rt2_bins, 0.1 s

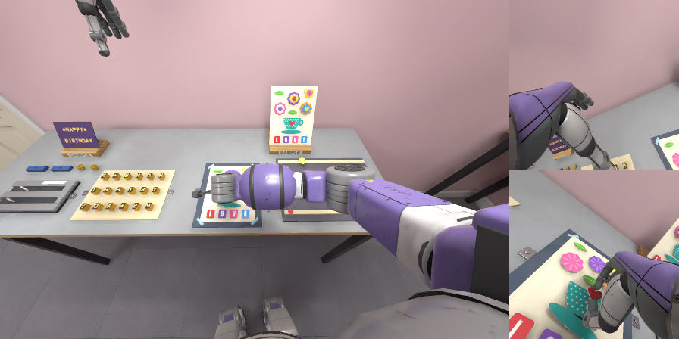R 437 9 29, 0 0 -100, 98 -19 0, 11, tips 17 28 106, 18 63 108, 6 44 67, -10 41 60. L 553 182 492, 0 0 -100, -100 0 0, 96, tips 15 12 123, 21 -106 124, 4 -106 125, -13 -107 122. Base. Head -11 52. Camera 87 -15 595, 61 -12 -78, -20 -98 0

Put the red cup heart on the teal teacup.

0 128 128 128 128 128 128 237 128 128 128 128 128 128 128 128 128 128 128 128 128 128 128 128 128 128 0 128 128 128 128 128 128 128 128 128 128 128 128 128 128 128 128 128
